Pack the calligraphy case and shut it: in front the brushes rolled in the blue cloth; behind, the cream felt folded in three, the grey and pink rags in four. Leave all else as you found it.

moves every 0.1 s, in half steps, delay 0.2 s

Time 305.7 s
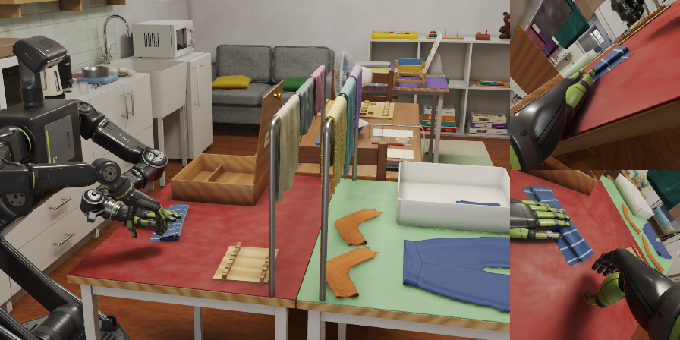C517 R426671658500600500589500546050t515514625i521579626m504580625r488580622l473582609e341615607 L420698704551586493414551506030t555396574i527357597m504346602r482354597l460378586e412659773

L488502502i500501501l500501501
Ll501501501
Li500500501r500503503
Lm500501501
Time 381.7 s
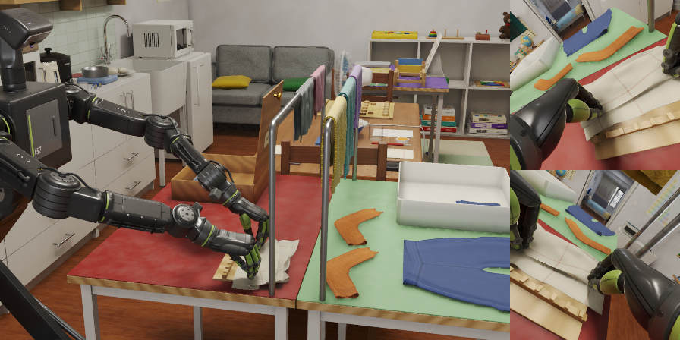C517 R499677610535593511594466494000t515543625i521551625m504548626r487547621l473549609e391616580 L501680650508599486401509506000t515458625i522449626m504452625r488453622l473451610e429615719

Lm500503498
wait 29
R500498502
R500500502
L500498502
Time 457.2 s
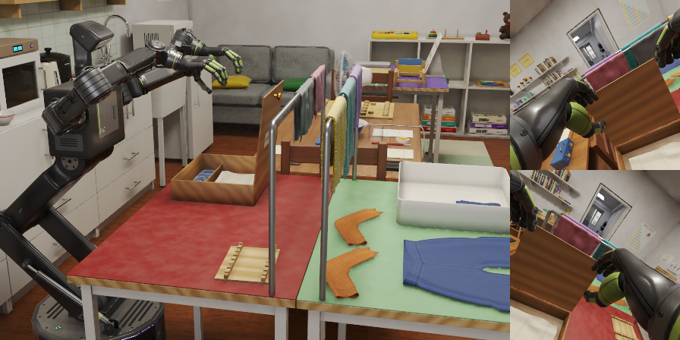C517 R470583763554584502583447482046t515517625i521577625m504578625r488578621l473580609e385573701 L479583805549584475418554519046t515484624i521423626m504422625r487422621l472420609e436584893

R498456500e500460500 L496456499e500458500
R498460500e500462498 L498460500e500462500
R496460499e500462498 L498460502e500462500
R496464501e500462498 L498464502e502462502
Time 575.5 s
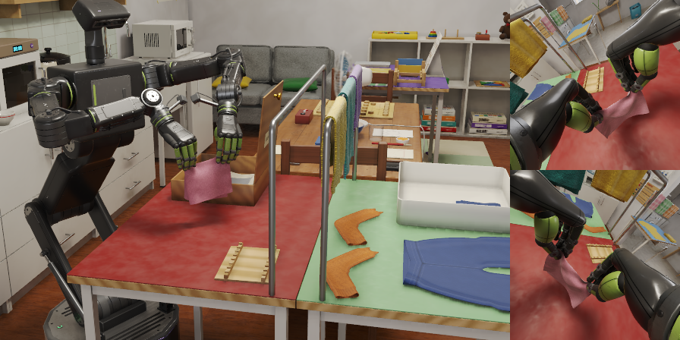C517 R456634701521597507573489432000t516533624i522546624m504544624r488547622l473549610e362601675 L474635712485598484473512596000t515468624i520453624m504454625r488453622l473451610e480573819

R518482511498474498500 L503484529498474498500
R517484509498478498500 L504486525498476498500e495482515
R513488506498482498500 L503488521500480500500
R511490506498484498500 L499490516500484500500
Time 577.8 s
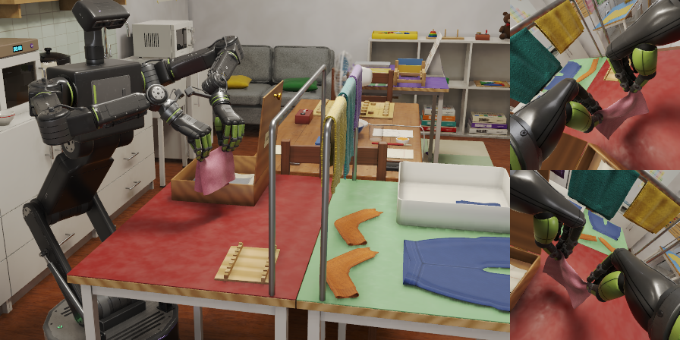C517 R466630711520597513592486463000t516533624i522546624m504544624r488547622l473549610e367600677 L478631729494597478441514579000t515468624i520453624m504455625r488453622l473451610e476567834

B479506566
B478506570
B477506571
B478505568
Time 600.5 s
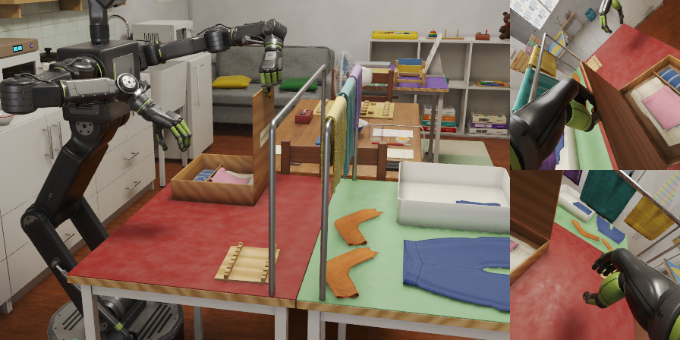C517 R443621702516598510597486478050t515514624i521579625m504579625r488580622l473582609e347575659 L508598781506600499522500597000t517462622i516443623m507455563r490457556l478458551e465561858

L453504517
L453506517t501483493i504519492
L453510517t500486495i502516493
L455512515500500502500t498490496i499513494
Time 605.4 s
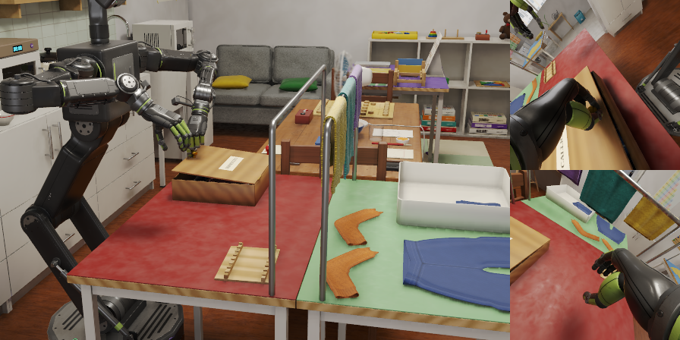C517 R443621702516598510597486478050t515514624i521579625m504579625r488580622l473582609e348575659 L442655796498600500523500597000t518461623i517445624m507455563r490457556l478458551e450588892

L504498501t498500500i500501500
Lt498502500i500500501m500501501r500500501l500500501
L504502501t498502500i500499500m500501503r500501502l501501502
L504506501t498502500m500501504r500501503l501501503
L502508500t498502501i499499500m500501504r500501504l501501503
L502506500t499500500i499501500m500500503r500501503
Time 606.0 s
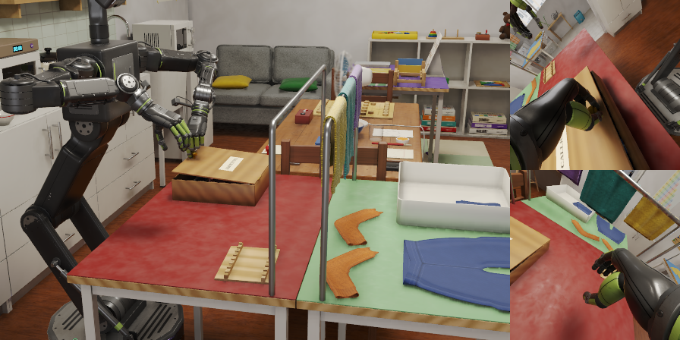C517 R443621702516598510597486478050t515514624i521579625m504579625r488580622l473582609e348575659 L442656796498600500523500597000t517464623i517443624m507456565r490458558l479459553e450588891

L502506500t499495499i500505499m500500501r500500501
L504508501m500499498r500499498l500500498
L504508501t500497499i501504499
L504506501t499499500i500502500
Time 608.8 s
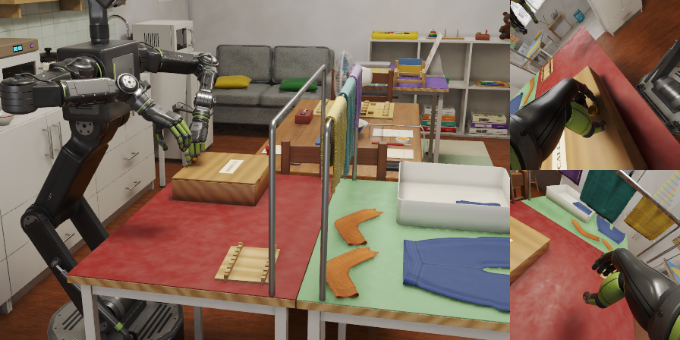C517 R443621702516598510597486478050t515514624i521579625m504579625r488580622l473582609e348575659 L443661796498600500523500597029t515483624i515421626m506457574r490460566l479460559e450591891

Ll500501501
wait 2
Rt500498500i500503500m500503500r500503500l500503500 L495486503t500502500i500498500
Rt500495500i500506500m500506500r500506500l500506500 L493470503t500505500i500494500
Rr500505500 L491452503i500495500
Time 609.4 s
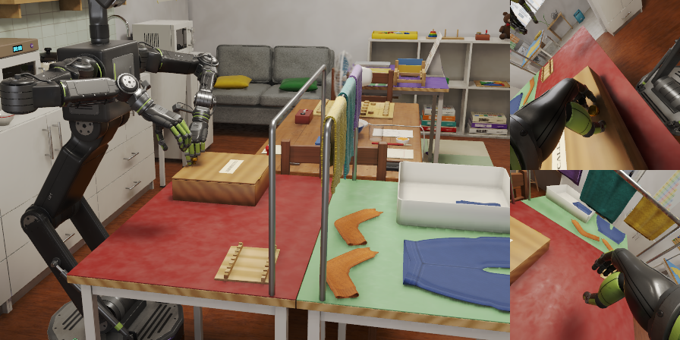C517 R443621702516598510597486478053t515513624i521581625m504581625r487581622l473584609e348575659 L443659796498600500523500597030t515484624i515422625m506457574r490460566l479461560e450590891

Rt500495500i500504500m500504500r500504500l500503500 L493442503500498500500t500506500i500495500
Rt500496500i500504500m500504500r500504500l500503500 L495438505500494500500t500506500i500496500
Rt500495500i500504500m500505500r500505500l500502500 L498436512500490500500t500505500i500496500
Rt500495500i500505500m500505500r500505500l500504499 L503434521500486500500t500506500i500494500
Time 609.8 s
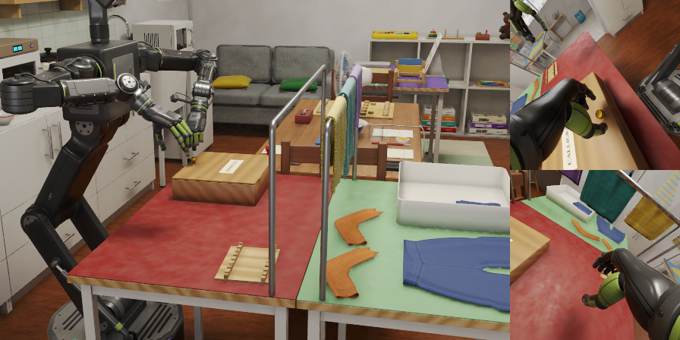C517 R443621702516598510597486478063t515508624i521586625m504586625r487587622l473589609e348575659 L442649797499600500521500598039t515490624i515416625m506456574r490460566l479461560e449585893

Rt500495500i500504500m500504500r500504500l500504499 L504434527500486500500
Rt500495500i500505500m500504500r500504500l500505498 L507436534500486500500t500507500i500493500
Rt500495500i500505500m500505500r500505500l500504498 L507438542500486502500t500505500
Rt500495500i500505500m500505500r500505500l500504498 L510440550500486502500t500508500i500493500
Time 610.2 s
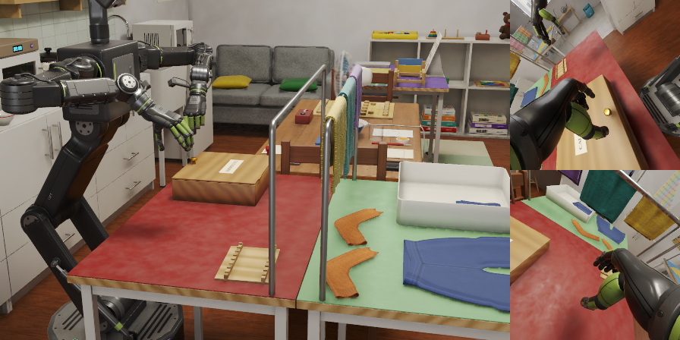C517 R443621702516598510597486478075t515502624i521592625m504592625r487592622l473594608e348575659 L443635802499600500511500599048t515496624i515410625m506456574r490460566l479461560e444579900

Rt500495500i500504500m500505500r500505500l499504498 L511444555500488500500t500505500
Rt500495500i500504500m501505500r500505500l500503499 L512450553500490500500t500506500i500494500
Rt500495500i500504500m501505500r500505500l500504498 L511460546500490500500t500505500i500495500
Ri500504500 L508470536500492500500
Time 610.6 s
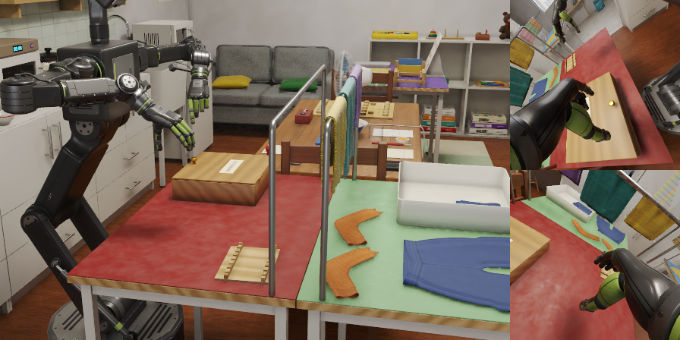C517 R443621702516598510597486478090t515494624i521599625m504599626r487600622l472599605e348575659 L446622814499600499500501600062t515506624i515400625m506456574r490460566l479461560e432575910

Rm500502500 L504480525
R498498500l499502499 L502490512502498500500
hold
hold
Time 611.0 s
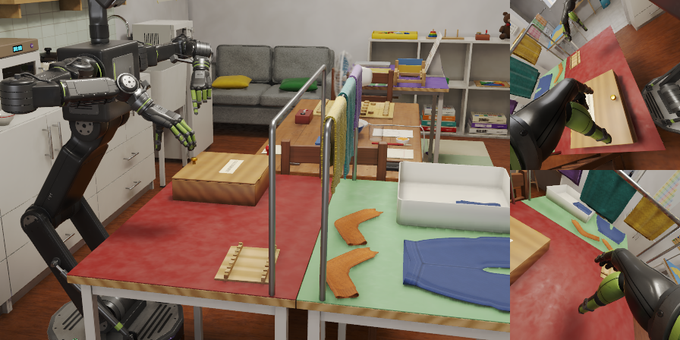C517 R443621702516598510597486478095t515492624i521602625m504602626r487602622l473599605e348575659 L447619818499600499497501600066t515508624i515398625m506456574r490460566l479461560e425575913

hold
hold
L500500500
hold
L500500500
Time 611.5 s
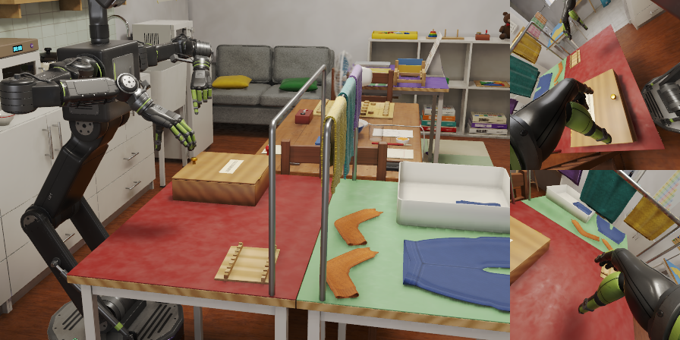C517 R443621702516598510597486478095t515492624i521602625m504602626r487602622l472600605e347575659 L447619818499600500497500600066t515508624i515398625m506456574r490460566l479461560e426575913

hold
hold
hold
hold
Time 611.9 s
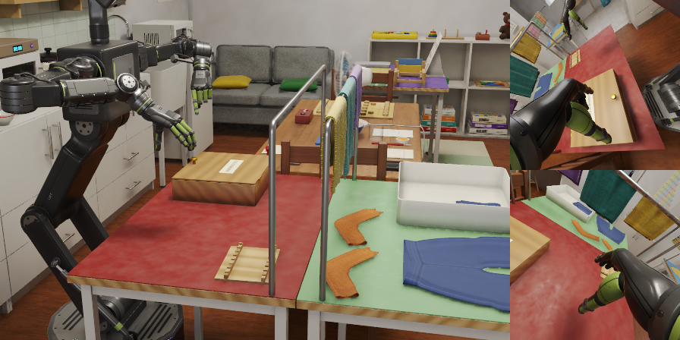C517 R443621702516598510597486478095t515492624i521602625m504602626r487602622l472600605e347575659 L447619818499600500497500600066t515508624i515398625m506456574r490460566l479461560e426575913

hold
hold
hold
hold
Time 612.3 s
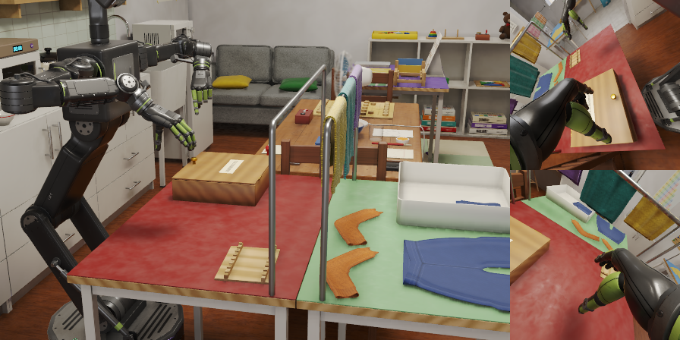C517 R443621702516598510597486478095t515492624i521602625m504602626r487602622l472600605e347575659 L447619818499600500497500600066t515508624i515398625m506456574r490460566l479461560e426575913

done
